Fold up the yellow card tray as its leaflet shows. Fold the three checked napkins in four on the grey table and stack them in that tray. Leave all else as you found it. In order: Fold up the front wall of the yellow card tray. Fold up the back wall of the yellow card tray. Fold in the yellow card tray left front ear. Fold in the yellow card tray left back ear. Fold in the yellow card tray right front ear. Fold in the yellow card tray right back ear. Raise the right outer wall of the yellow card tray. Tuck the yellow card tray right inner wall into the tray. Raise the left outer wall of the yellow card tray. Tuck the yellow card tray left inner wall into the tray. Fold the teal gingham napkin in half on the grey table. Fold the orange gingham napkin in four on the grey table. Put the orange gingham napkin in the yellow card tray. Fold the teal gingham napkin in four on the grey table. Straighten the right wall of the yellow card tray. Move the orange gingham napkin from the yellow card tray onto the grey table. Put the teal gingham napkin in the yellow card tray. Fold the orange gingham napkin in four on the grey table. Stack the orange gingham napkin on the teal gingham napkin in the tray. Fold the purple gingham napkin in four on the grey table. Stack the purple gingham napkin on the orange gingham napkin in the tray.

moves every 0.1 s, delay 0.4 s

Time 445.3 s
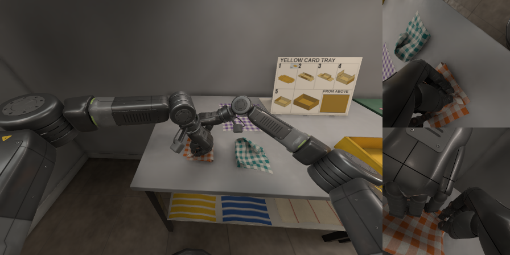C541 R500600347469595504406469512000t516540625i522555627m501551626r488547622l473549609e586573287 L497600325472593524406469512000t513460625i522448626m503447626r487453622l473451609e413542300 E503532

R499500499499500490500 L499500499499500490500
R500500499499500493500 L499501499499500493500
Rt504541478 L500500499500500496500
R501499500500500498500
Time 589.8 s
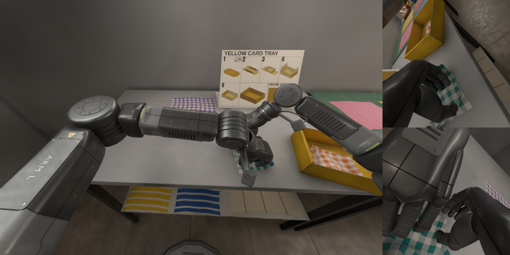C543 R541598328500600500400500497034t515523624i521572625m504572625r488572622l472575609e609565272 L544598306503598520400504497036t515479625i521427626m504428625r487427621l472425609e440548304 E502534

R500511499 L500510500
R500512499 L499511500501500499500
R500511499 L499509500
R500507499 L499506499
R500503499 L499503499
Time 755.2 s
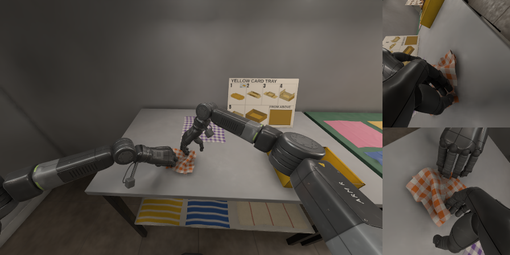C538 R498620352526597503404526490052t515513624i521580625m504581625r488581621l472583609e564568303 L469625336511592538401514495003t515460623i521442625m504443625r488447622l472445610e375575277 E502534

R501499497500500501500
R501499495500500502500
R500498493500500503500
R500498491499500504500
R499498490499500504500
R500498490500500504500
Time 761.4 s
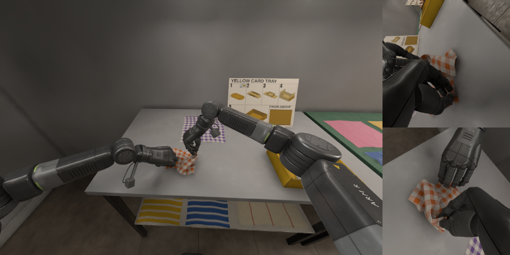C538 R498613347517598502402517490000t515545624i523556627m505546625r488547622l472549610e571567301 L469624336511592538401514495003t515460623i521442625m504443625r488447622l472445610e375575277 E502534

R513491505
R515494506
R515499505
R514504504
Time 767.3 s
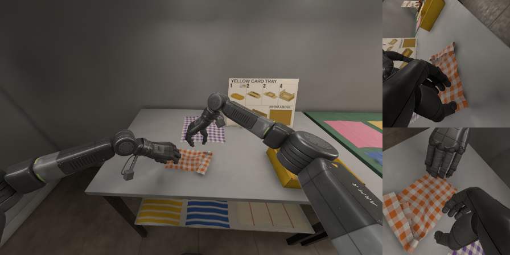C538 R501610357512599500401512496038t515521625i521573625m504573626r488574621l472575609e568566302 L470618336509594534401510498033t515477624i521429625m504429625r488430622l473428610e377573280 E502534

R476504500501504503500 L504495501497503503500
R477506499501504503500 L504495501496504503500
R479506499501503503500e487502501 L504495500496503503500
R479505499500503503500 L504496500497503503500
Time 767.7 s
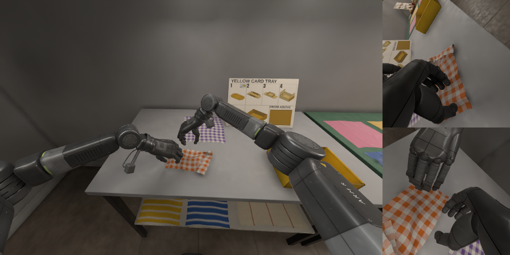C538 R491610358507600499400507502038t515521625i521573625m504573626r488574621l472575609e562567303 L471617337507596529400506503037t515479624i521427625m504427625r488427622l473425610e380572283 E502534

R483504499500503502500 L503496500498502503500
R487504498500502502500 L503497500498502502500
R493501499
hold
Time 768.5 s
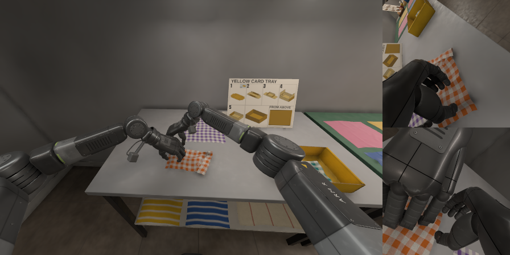C538 R476615359500600500401500510038t515521625i521573625m504573626r488574621l472575609e553570303 L473615337502598521401500510037t515479624i521427625m504427625r488427622l473425610e386570289 E502534

R500503498 L500503499
R499506498 L499506498
R498508498 L499508498
R499509498 L498509498
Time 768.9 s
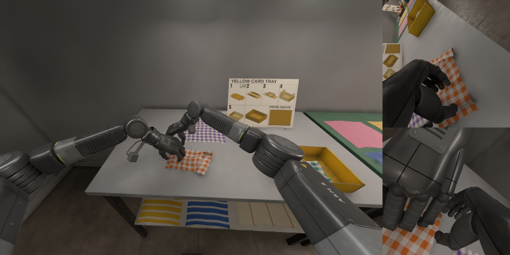C538 R475615359500600500400500510038t515521625i521573625m504573626r488574621l472575609e553570303 L473615337502598521400500510037t515479624i521427625m504427625r488427622l473425610e386570289 E502534

R500509498 L499509498
R500509499 L500509498
R500509499 L501509499
R501507499 L501507499
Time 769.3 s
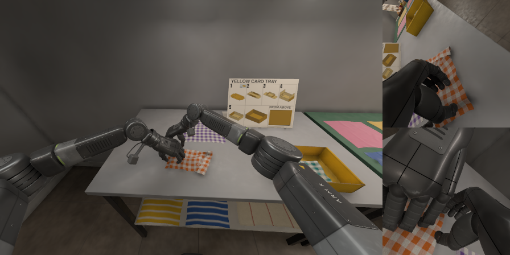C538 R475617358500600500400500510038t515521625i521573625m504573626r488574621l472575609e552571303 L473617337502598521400500510037t515479624i521427625m504427625r488427622l473425610e385571288 E502534

R501504499 L501505499
R501501499
hold
hold
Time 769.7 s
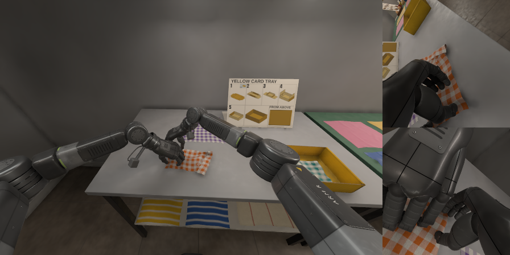C538 R474622358500600500400500510038t515521625i521573625m504573626r488574621l472575609e552574303 L472622337502598521400500510037t515479624i521427625m504427625r488427622l473425610e385573287 E502534

R501499499
R501500499 L500500500
R501501499 L500502500
R501501498 L501503500
R501501498 L501503499
R501501499 L501502499
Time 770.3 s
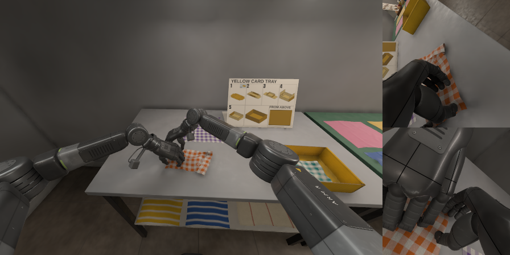C538 R474623358500600500400500510038t515521625i521573625m504573626r488574621l472575609e552574302 L472623337502598521400500510037t515479624i521427625m504427625r488427622l473425610e385573287 E502534

R501501499 L501502499
R501501499 L501502500
R501502499 L501503500
R501502499
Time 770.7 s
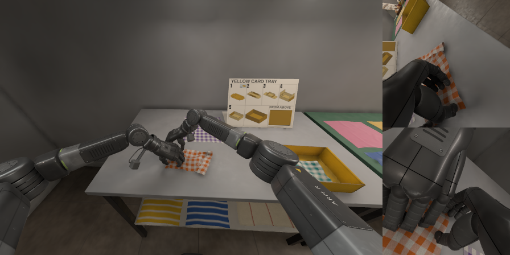C538 R474624358500600500400500510038t515521625i521573625m504573626r488574621l472575609e552575302 L472624337502598521400500510037t515479624i521427625m504427625r488427622l473425610e385574287 E502534

R500502499 Li501499501
L500502500i501498501
hold
hold
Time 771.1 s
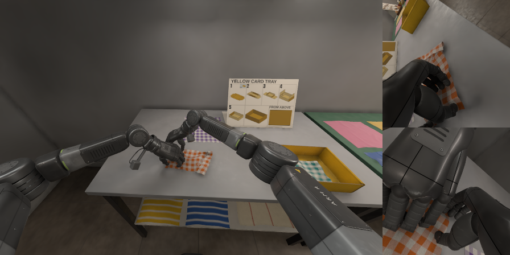C538 R475625358500600500400500510038t515521625i521573625m504573626r488574621l472575609e551575303 L472625337503598521401500510037t515479624i521428625m504427625r488427622l473425610e386575287 E502534

Rt500505500i500495500m500495500r500496500l500495500 L500502499t500496500i500504500m500505500r500505500l500503500
R501502499
Rt500505500i500495500m500495500r500496500l500495500 Lt500496500i500504500m500505500r500506500l500504500
Rt500505500i500495500m500495500r500496500l500495500 Lt500497500i500504500m500505500r500506500l500504500
Rt500505500i500495500m500495500r500496500l500495500 Lt500497500i500504500m500505500r500506500l500504500
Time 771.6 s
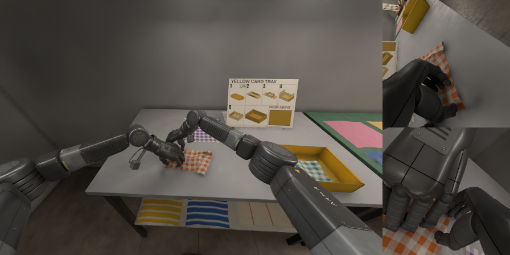C538 R474625358500600500400500510037t515521625i521572625m504573625r488574621l472575609e551576303 L472625338503598521401501510037t515479624i521428625m504427625r488427622l473425610e386575288 E502534

Rt500505500i500495500m500495500r500496500l500495500 Lt500497500i500504500m500505500r500506500l500505500
R501501499t500505500i500495500m500495500r500496500l500495500 Lt500497500i500504500m500505500r500506500l500505500
Rt500505500i500495500m500495500r500496500l500495500 Lt500496500i500504500m500505500r500506500l500506500
R501502499t500505500i500495500m500495500r500496500l500495500 Li500504500m500505500r500506500l500506500
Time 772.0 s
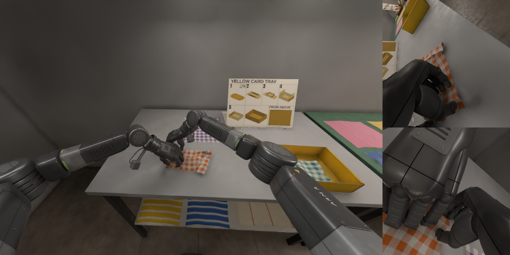C538 R474625358500600500400500510025t515526625i521566625m504566625r488568621l472568609e551576303 L472625338503598521400501510026t515474624i521432625m504434625r488434622l473430610e385575288 E502534

Rt500506500i500494500m500495500r500496500l500495500 Lt500496500i500504500m500505500r500506500l500506500
Rt500506500i500494500m500495500r500496500l501495500 Lt500496500i500504500m500505500r500506500l500506500
Rt500506500i500494500m500495500r500496500l501495500 Lt500496500i500503500m500505500r500506499l500506500
Rt500507500i500493500m500495500r500496500l500495500 L500503499t500496500i500503500m500505500r500506499l500506500
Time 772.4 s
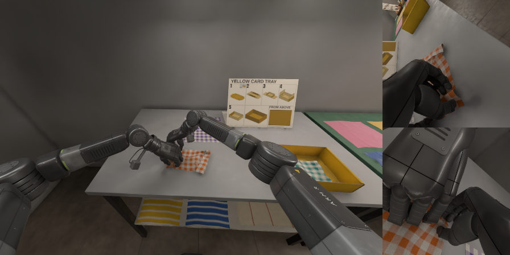C538 R474625358500600500400500510014t515531625i521560626m504560625r488563621l472562609e551576303 L472625338503598521400501510017t515471624i521437625m504440625r488442622l473436610e385575288 E502534

R502502499t500507499i500493499m500494500r500496500l500495500 Lt500496500i500503501m500505500r500505500l500506499
R502502499t500504499i500492498m500494499r500496500l500495500 L500502499t500495500m500505500l500506499
Rt500506498i500495498m500497498r500494500l500495500 Lt500495500i501503501m500505500l500505500
Rt501521493i499488496m501495497r500492500 Lt500494500i501505500
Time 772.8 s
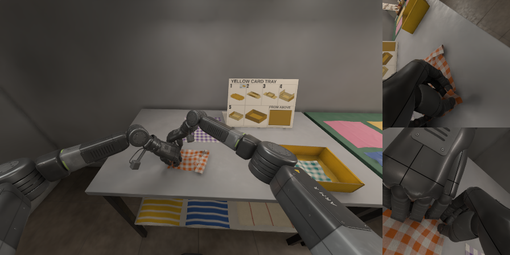C538 R474625358500600500400500510004t515536625i521555626m504554626r488558621l473556609e551576303 L472625338503598521400501510007t515466624i521442625m504446625r488449622l473444610e385575288 E502534

Rt503535485i498482492m501492495 Lt500493499i500506499
Rt505543478i497478489m501488494 Lt500495499i500507498
Lt501487496m501505497
L499502499t503473489i499513494m501509495
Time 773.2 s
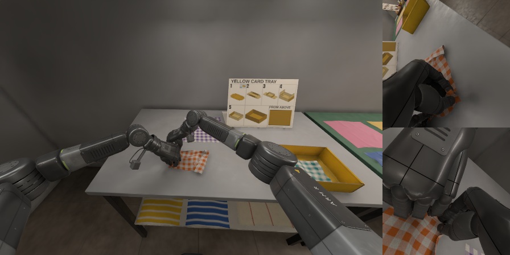C538 R474625358500600500400500510001t515536626i521551626m503552626r488552622l472550609e551576303 L473625338503598521400501510001t515464625i521445626m504450626r488453622l472450609e386575288 E502534

Rt504541478i497475488 Lt505461481i498519491m501512493
Lt505459478i497521490m501513493
hold
hold
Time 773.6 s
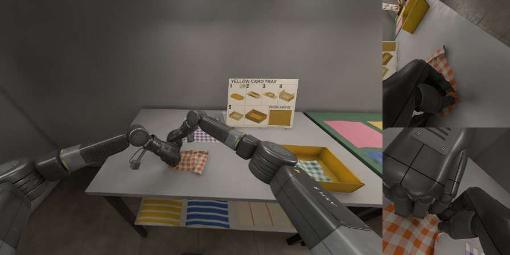C538 R474625358500600500400500510000t516539625i522552626m502551626r488547621l472549609e551576303 L472624338503598521400501510000t515464626i522448626m504451627r488453622l473451610e385575288 E502534

L501503499i497520490
hold
hold
L500502499
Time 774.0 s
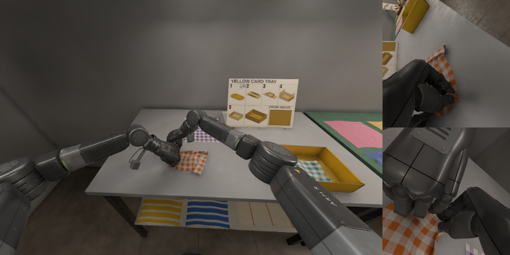C538 R474625358500600500400500510000t516539625i521552626m502551626r488547621l472549609e551576303 L472624338502598521400500510000t514461625i522449625m505451627r488453622l473451610e385574288 E502534

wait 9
R501497500 L500497498
R501491500501501500500 L500491498
R501483499 L501483498
R502476498 L502477497
R504472498 L503472496
R505470498500499500500 L504470497
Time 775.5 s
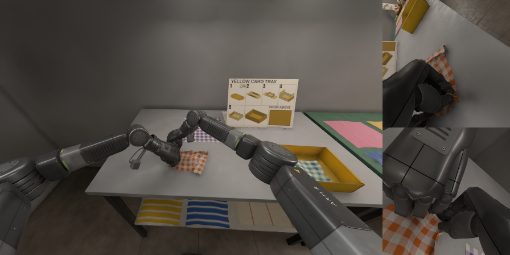C538 R474625358500600500400500510000t516539625i521552626m502551625r488547621l472549609e551575303 L472624338502598521401500510000t514461625i521449625m504451627r488453622l473451610e385574288 E502534

R505470497 L506470497
R505470497500498500500 L507470498499499500500
R505470497 L506471497
R505470498 L506470497500498500500
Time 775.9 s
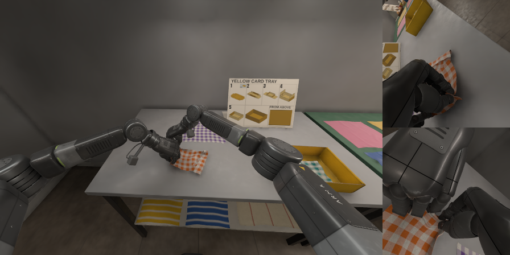C538 R475617358500600501401500511000t516540625i521553626m502548624r488547621l472549609e553572303 L472616337502598521400500510000t514461625i521449625m504451627r488453622l473451610e385571288 E502534

R505470497500499500500e503483502 L507470497e504484506
R505470497e502482502 L507471497
R506470497500499500500 L506471498500499501500
R505470497499499500500 L505470497
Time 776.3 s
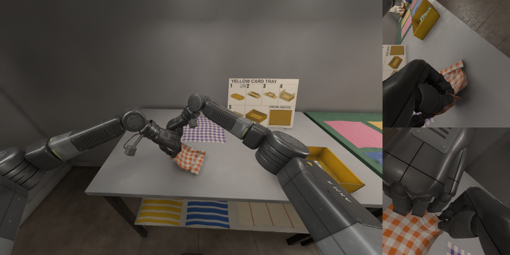C538 R476605357500600501400500509000t516540625i521553626m502548624r488547621l472549609e555567304 L474605336502598520400500509000t514461625i521449625m504451627r488453622l473451610e386567290 E502534

R504470496 L505470497500499500500
R503470497500499500500 L505470497
R503471497 L504470497500499500500
R503470497500498500500 L504470498
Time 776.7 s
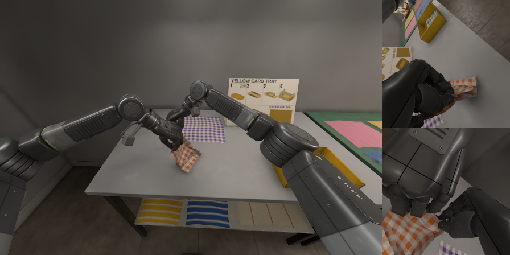C538 R478593357500600501400500508000t516540625i521553626m502548624r488547621l472549609e556560304 L477593335501598520400500507000t514461625i521449625m504451627r488453622l473451610e387560291 E502534

R503470496 L504470497500499500500
R503470497 L504470497500499500500
R503471497e498482498 L504471497e506483502
R503474497500499500500 L504475497500499500500
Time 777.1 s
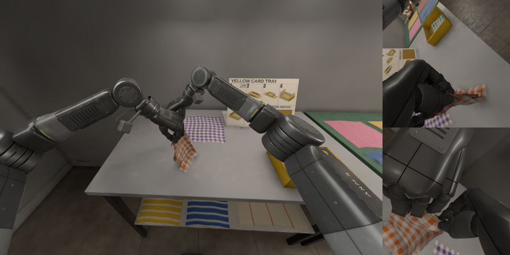C538 R479583356500600500400500506000t516540625i521553626m502548624r488547621l472549609e556554304 L478583334501598520400500507000t514461625i521449625m504451627r488453622l473451610e389555293 E502534

R503479497 L503479498
R502484498 L503484498500499500500
R501491498
L501496499
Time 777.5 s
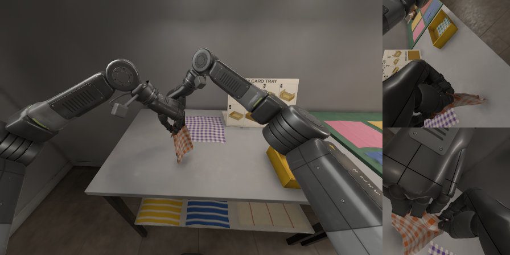C538 R480571355500600500400500505000t516540625i521553626m502548624r488547621l472549609e554547304 L479571334501598520400500505000t514461625i521449625m504451627r488453622l473451610e392550294 E502534

hold
hold
hold
hold
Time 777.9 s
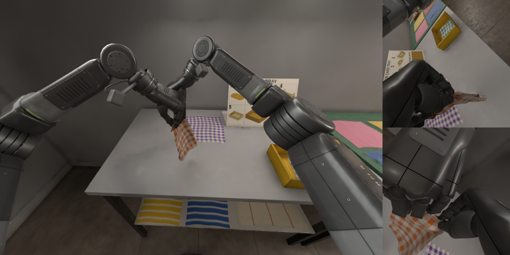C538 R480564355500600500400500504000t516540625i521553626m502548624r488547621l472549609e553543304 L480563333501598520400500504000t514461625i521449625m504451627r488453622l473451610e393546295 E502534

hold
hold
hold
hold
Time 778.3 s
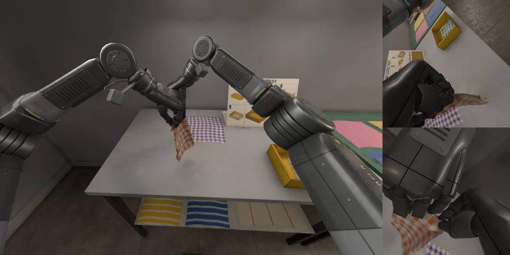C538 R480564354500600500400500504000t516540625i521553626m502548624r488547621l472549609e553543304 L480563333501598520400500504000t514461625i521449625m504451627r488453622l473451610e393546295 E502534

hold
hold
hold
hold
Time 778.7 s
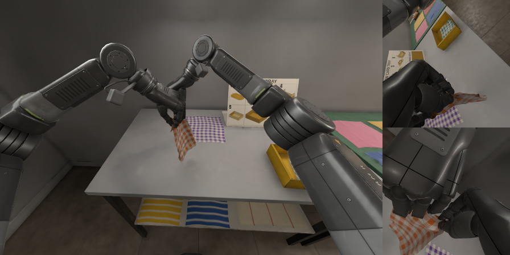C538 R480564354500600500400500504000t516540625i521553626m502548624r488547621l472549609e553543304 L480563333501598520400500504000t514461625i521449625m504451627r488453622l473451610e393546295 E502534

R501498499
hold
hold
hold
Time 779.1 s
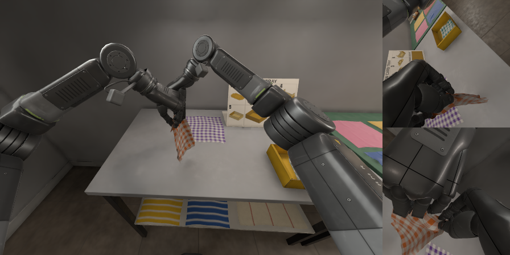C538 R480564354500600500400500504000t516540625i521553626m502548624r488547621l472549609e553543304 L480564333501598520400500504000t514461625i521449625m504451627r488453622l473451610e393546295 E502534

hold
hold
hold
hold
hold
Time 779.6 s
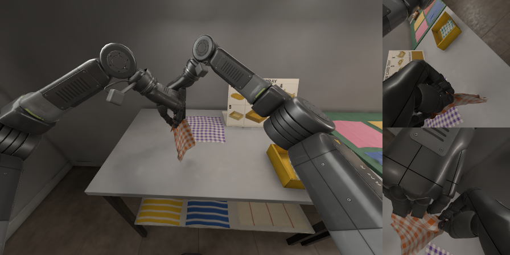C538 R480563354500600500400500504000t516540625i521553626m502548624r488547621l472549609e553543304 L480564333501598520400500504000t514461625i521449625m504451627r488453622l473451610e393546295 E502534

hold
R502499499501500502500 L502499498500500502500
R502500498501500504500 L502500498500500503500
R503501498500500505500 L502500498501500505500
R503501498500500506500 L502501498501500507500
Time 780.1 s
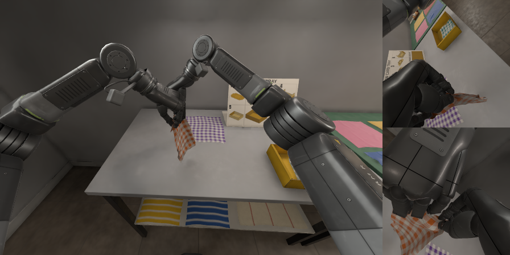C538 R480563354500600500400500504000t516540625i521553626m502548624r488547621l472549609e553543304 L480564333501598520400500504000t514461625i521449625m504451627r488453622l473451610e393546295 E502534

R502500498500500508500 L502500498501500508500
R502501498500499509500 L502501498500500508500
R503502498500499509500 L502501498500500508500
R503502498501500508500 L503501498500500509500
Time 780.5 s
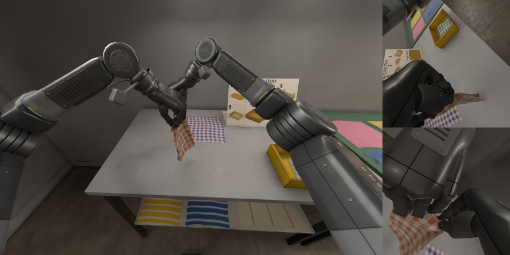C538 R481564354495600500400495504000t516540625i521553626m502548624r488547621l472549609e555545304 L480564333496598521400495504000t514461625i521449625m504451627r488453622l473451610e394545296 E502534

R502501498501500508500 L503501498501500509500
R502501498500500509500 L502501497501500508500
R502501498500500509500 L501501497501500508500
R502502498500500509500 L502501497500500508500
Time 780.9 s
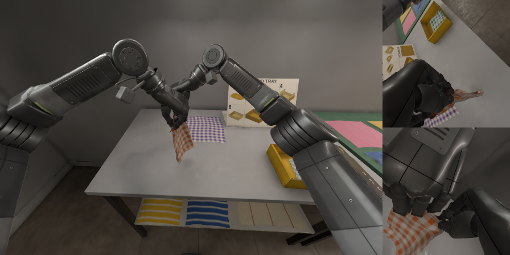C538 R481565354484599501401484503000t516540625i521553626m502548624r488547621l472549609e560550304 L480565333485597521401484504000t514461625i521449625m504451627r488453622l473451610e398542297 E502534

R502501498500500508500 L502502498500500508500
R502501498500500507500 L502501498500499507500
R502500498500500506500e507507498 L501501498501499506500
R501501498501500505500 L501500498501500505500
